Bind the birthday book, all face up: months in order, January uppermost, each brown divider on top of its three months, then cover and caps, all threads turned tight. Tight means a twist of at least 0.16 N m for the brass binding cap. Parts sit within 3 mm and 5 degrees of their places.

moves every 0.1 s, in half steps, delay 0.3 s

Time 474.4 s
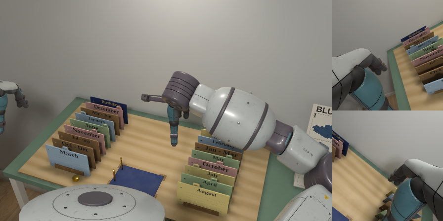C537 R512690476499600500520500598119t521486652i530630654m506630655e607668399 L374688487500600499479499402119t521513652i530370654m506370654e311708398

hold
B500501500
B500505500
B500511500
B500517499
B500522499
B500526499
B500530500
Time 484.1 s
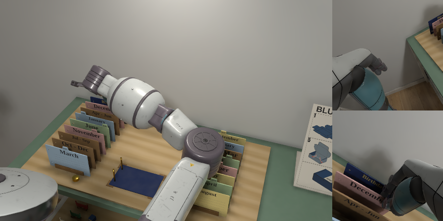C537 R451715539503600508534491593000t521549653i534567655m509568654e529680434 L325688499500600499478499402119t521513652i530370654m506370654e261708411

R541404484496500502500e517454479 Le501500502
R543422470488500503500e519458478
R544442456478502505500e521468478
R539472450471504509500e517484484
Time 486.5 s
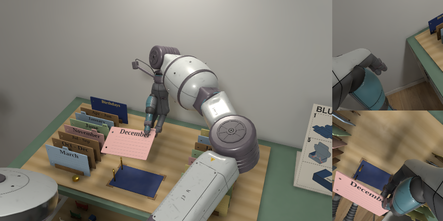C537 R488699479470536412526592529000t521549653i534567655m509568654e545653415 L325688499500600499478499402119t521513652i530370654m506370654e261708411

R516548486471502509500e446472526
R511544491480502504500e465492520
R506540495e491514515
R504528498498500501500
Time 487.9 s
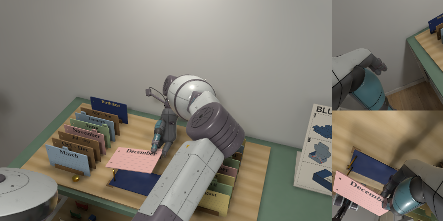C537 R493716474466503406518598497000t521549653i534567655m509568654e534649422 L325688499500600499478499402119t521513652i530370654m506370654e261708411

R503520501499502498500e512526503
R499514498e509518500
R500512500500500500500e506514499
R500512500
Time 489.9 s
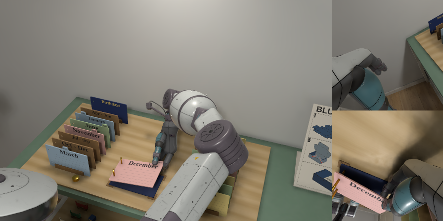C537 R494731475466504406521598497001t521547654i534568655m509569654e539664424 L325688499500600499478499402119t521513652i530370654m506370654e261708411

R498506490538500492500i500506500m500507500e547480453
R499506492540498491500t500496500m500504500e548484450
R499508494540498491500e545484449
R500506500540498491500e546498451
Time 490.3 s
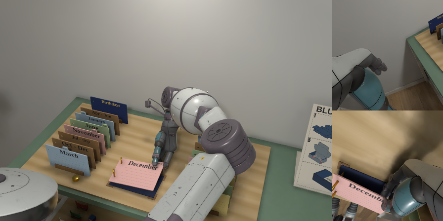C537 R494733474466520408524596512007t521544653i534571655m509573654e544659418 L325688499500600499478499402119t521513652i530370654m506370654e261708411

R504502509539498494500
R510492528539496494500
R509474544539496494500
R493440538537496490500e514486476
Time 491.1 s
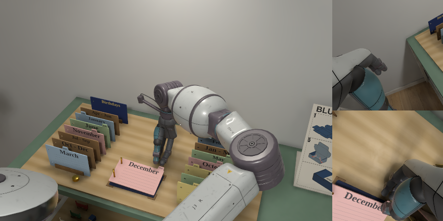C537 R495730481476570433533571562015t521541653i534575655m509577654e558655402 L325688499500600499478499402119t521513652i530370654m506370654e261708411

R421440524535496489500e481496522
R403464528533496490500e469498538
R394482527533496490500
R390490527532498488500
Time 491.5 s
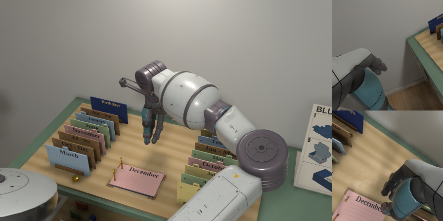C537 R486709486485588455536547581014t521541653i534575655m509575654e559651399 L325688498500600499478500402119t521513652i530370654m506370654e261708411

R390492527530498489500e436468548
R388492528531496491500e430468549
R390496527531496491500e429472547
R399508525529498491500e427480548
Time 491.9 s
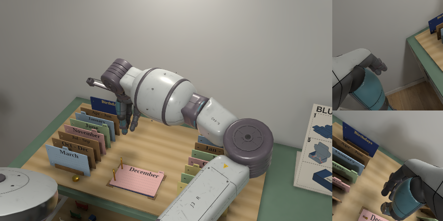C537 R465704493493597478537523590014t521541653i534575655m509575654e550648408 L325688499500600499478499402119t521513652i530370654m506370654e261708411

R412522524525498493500e432488543
R435534520517498495500
R459538512510498498500
R483526505
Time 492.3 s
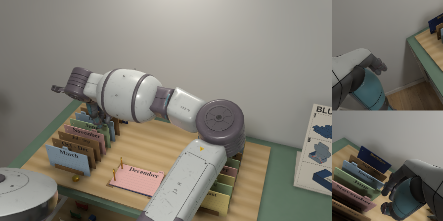C537 R442703499501600499536501593014t521541653i534575655m509575654e534642418 L325688499500600499478499402119t521513652i530370654m506370654e261708411

R496510502503500501500
hold
hold
R500520500
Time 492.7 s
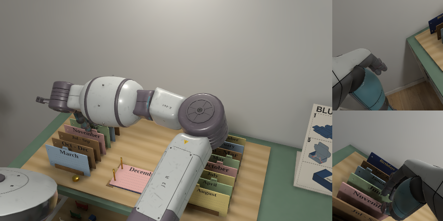C537 R432710503503600507535492593014t521541653i534575655m509575654e526644424 L325688499500600499478499402119t521513652i530370654m506370654e261708411

R502540499
R502544499e501514506
R500532500
R500516500
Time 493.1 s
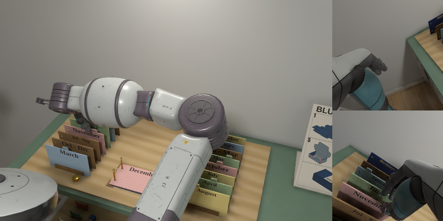C537 R432711503503600508535491593014t521541653i534575655m509575654e526644425 L325688499500600499478500402119t521513652i530370654m506370654e261708411

hold
hold
Rt500502500i500497499m500499500
Rt500505500i500494499m500496500
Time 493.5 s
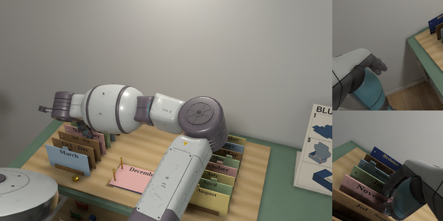C537 R432718503503600508535492593014t521541653i534575655m509575654e526647426 L325688499500600499478499402119t521513652i530370654m506370654e261708411

Ri500494500
Rt500505500m500496500
Rt500505500i500496500m500495500
R500502500i500494500
Rt500505500m500495500
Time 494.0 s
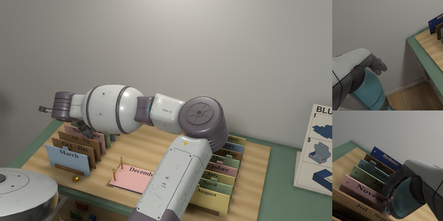C537 R432718503503600508535491593007t521544653i534571654m509572654e527647426 L325688499500600499478499402119t521513652i530370654m506370654e261708411

Rt500503499i499499499m500499499
Rt501509497i498497498m499498499
Rt502514495i498495497m499496497
R500496500t502514495i498493497m499494497
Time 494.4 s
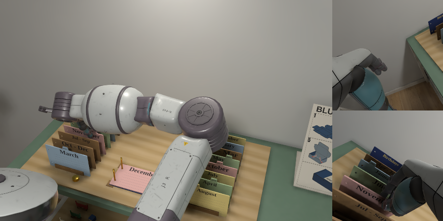C537 R432718503503600508535491593000t521547654i534567656m509568655e527647426 L325688499500600499478499402119t521513652i530370654m506370654e261708411

R500470500i499492497m500493497
R504440498
R516414493
R529404487e532486473
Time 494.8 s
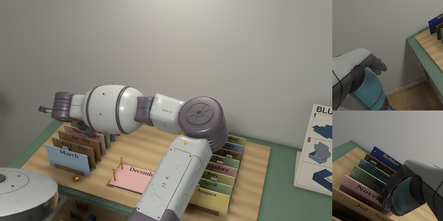C537 R432718503503600508535492593000t521549653i533568655m509568654e527647426 L325688499500600499478499402119t521513652i530370654m506370654e261708411

R541396484e538488468
R547402483496500500500e538498472
R553428481484500503500e538516481
R555462480471502509500
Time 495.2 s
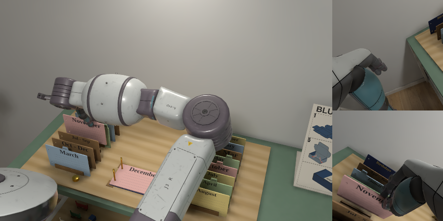C537 R435702501503600508535491593000t521549653i534567654m510568654e530643422 L325688499500600499478499402119t521513652i530370654m506370654e261708411

R554492485463504510500
R552508484461504511500
R547516483461504511500
R547516483460504509500e512506492
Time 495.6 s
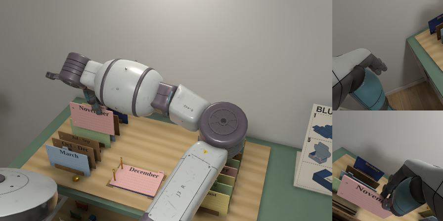C537 R446687497500600498535502594000t521549653i534567654m510568654e538645417 L325688499500600499478500402119t521513652i530370654m506370654e261708410

R547518483460504509500e510504493
R547516483461504511500e512514497
R550518484461504511500e512524501
R550518484461504511500e509526505
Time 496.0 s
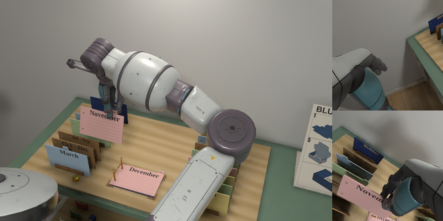C537 R456689492492595470537530588000t521549653i534567654m510568654e542649415 L325688499500600499478500402119t521513652i530370654m506370654e261708411

R547518483460504509500e505524506
R547518482460504509500e504510500
R547520482461504511500e502500499
R547518483461504511500e501496497
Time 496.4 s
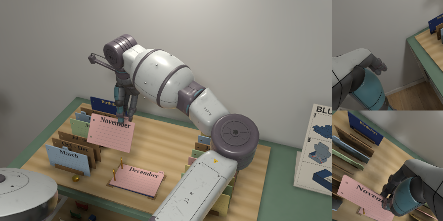C537 R466692487484582446536556574000t521549653i534567654m510568654e545653415 L325688499500600499478499402119t521513652i530370654m506370654e261708411

R545526484461504511500e496490500
R542532486463504510500e494500507
R535540489463504510500e490508513
R529548491461502511500e486514517
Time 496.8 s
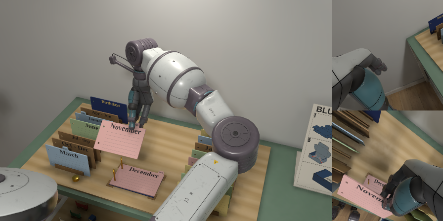C537 R476695482476562425532578554000t521549653i534567654m510568654e546654415 L325688499500600499478500402119t521513652i530370654m506370654e261708411

R526554490460502509500e478508521
R523556492462504508500e467490524
R521554493465504509500e451472528
R519550494469502509500e443468530
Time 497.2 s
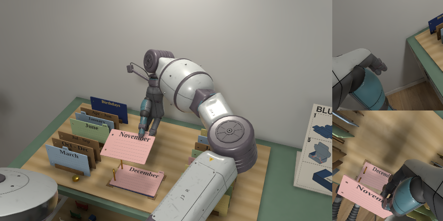C537 R483702479470536412527592529000t521549653i534567654m510567654e544655417 L325688499500600500478500402119t521513652i530370654m506370654e261708411

R515546495478502505500e459488525
R510542498488502503500e483510516
R505532498e500518509
R502514499e505512502
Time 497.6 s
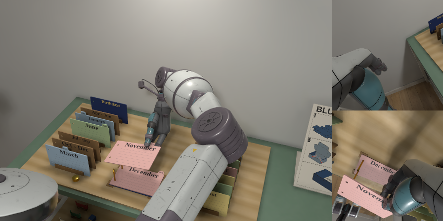C537 R488713477466509406520598502000t521549653i534567654m510567654e535651422 L325688499500600499478499402119t521513652i530370654m506370654e261708411

R500504500
hold
hold
hold
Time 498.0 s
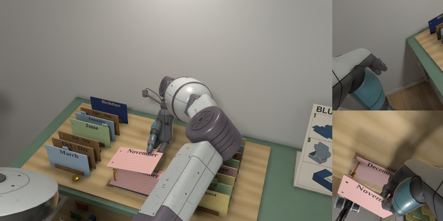C537 R489719477465504406519598497000t521549653i534567654m510568654e533654425 L325688499500600499478499402119t521513652i530370654m506370654e261708411

R499510498498496496500e486496508
R501518497497494493500e479494512
R499520498498494495500
R498516501
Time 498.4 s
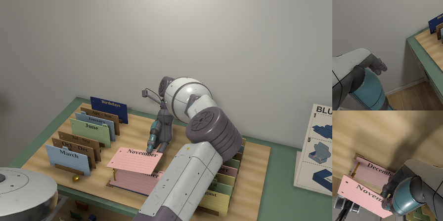C537 R489719477465504406519598497000t521549653i534567654m510567654e534654425 L325688499500600499478499402119t521513652i530370654m506370654e261708411

R500514500e506518504
R502510499
R502514499
R500516500e506518504
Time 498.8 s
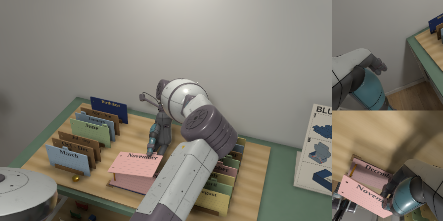C537 R489723476469504405522597496000t521549653i534567654m510568654e531654427 L325688499500600499478499402119t521513652i530370654m506370654e261708411

hold
hold
hold
hold
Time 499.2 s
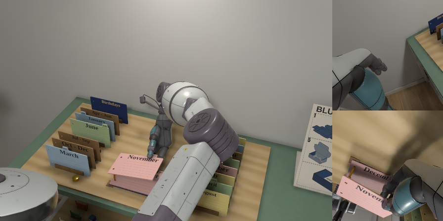C537 R489726476469504405522597497000t521549653i534567654m510568654e532658427 L325688499500600499478499402119t521513652i530370654m506370654e261708411

hold
R500514500
R500528500e507526506
R500534500498500501500e512538503
R500530500t501510497i499495499m499495498e512534501
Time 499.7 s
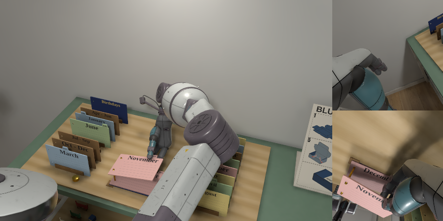C537 R489726476469504405522597497000t521549653i534567654m510568654e533658427 L325688499500600499478499402119t521513652i530370654m506370654e261708411

R500514500t500503499i499498499m500498499
R500498500t500499500i500500499m500501500
R500490500i500501500
R500492500502500499500i500501500m500501500
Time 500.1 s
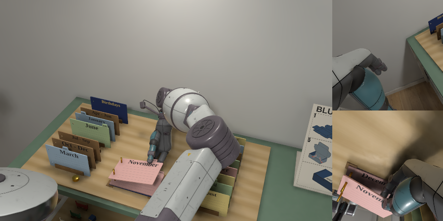C537 R489732476469503405522598496000t521549653i534567655m509568654e534664427 L325688499500600499478499402119t521513652i530370654m506370654e261708411

R499498498514500496500t500500499i500501500m500501500
R498502495526500495500t500497500i500503500m500503500
R498502490534500494500t500493500i500507500m500507500
R500504489538500492500t500494500e548474455
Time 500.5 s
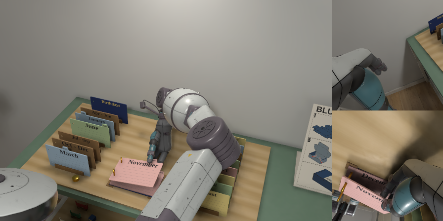C537 R489731476469504405522597496001t521547653i534568655m510569655e535664427 L325688499500600499478499402119t521513652i530370654m506370654e261708411

R499506492540498491500t500497500m500503500e550478449
R499506494540498491500e545476449
R499506498539498494500e547492453
R503500507539498494500m499499500
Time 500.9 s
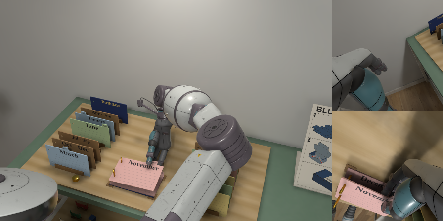C537 R489733475470526408527595518012t521541653i534574654m510575655e542658420 L325688499500600499478499402119t521513652i530370654m506370654e261708411

R516492526539498494500
R524476540541496493500e529498467
R532442527540496491500e540496452
R535410504537496490500e551494433
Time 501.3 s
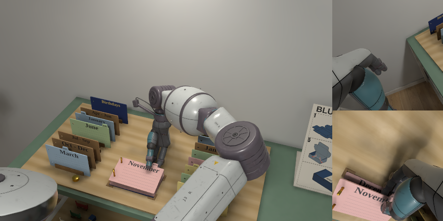C537 R489735476474552419531584544014t521541653i534575655m509576655e551655410 L325688499500600499478499402119t521513652i530370654m506370654e261708410

R536390488537496490500e551488427
R540396482536496488500e552504429
R555416476536496488500e558526424
R573440468537496490500e563536411
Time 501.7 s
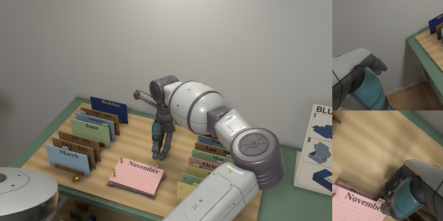C537 R495725482480575437534566567014t521541653i534575655m509575655e559653400 L325688499500600499478499402119t521513652i530370654m506370654e261708411

R590464460534496492500e566548398
R599480452531498491500e565560390
R604492447531498491500e557560383
R602492448531496491500e551562374
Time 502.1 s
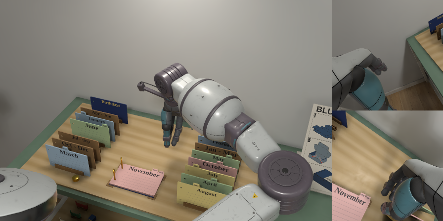C537 R507707478488591460536541583014t521541653i534575655m509575655e571657383 L325688499500600499478499402119t521513652i530370654m506370654e261708410

R600492449531496491500e541568377
R601496451531498491500e531560372
R593510454527498492500
R582522459524496494500
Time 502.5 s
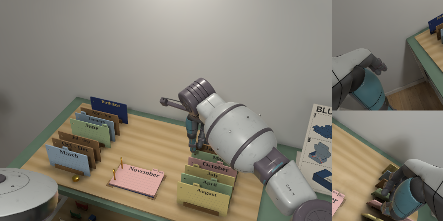C537 R529703469495598483536518591014t521541653i534575655m509575655e583669358 L325688499500600499478500402119t521513652i530370654m506370654e261708411

R561534471515498495500
R540536482509500496500
R517526495
R506510499502500499500
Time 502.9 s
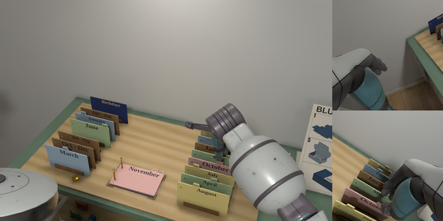C537 R549705460501600503535496594014t521541653i534575655m509575655e588681332 L325688499500600500478500402119t521514652i530370654m506370654e261708411

hold
hold
R503520501
R505540502
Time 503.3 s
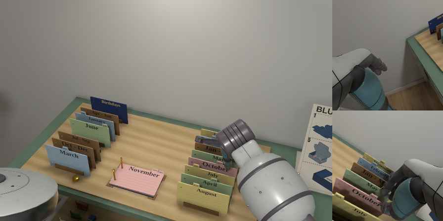C537 R554710458503600508534491593014t521541653i534575655m509575655e588685325 L325688499500600499479499402119t521513652i530370654m506370654e261708411

R503544503
R500532500
R499516498
hold
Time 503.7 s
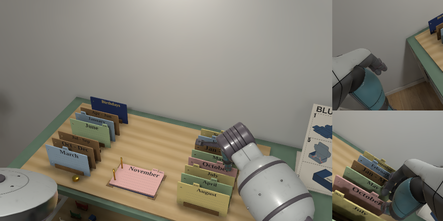C537 R555714458503600508534491593014t521541653i534575655m509575655e588686324 L325688499500600499478499402119t521513652i530370654m506370654e261708411

R500500500
Rt500502500i499498500m500498500
Rt500505500i499495500m500495500
Rm500495500
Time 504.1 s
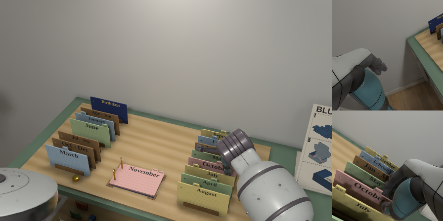C537 R555718458503600508534491593014t521541653i534575655m509575655e588687323 L325688499500600499478499402119t521513652i530370654m506370654e261708411

R500502500t500505500i500495500m500495500
Rt500504500i500495500m500495500
Rt500504500i500495500m500495500
Rt500500499i500499500m500499500
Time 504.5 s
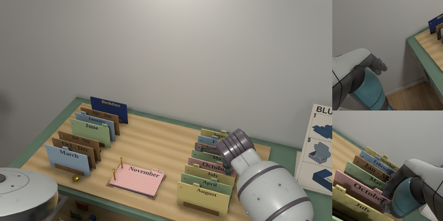C537 R555718458503600508534491593005t521545653i533571655m509570655e588687323 L325688499500600499478499402119t521513652i530370654m506370654e261708411

Rt501506498i500498499m500498498
Rt501511496i499497498m500496497
Rt502514495i499495497m500494496
R500496500
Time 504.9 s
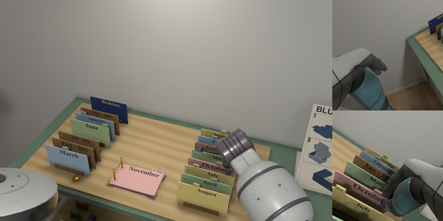C537 R555718458503600508534491593001t521546653i534568655m509568655e588687323 L325688499500600499478499402119t521513652i530370654m506370654e261708411

R500470500i499494498m499494497
R496440502t501512496
R483414505
R468402512e498466545
R457396517e496454559
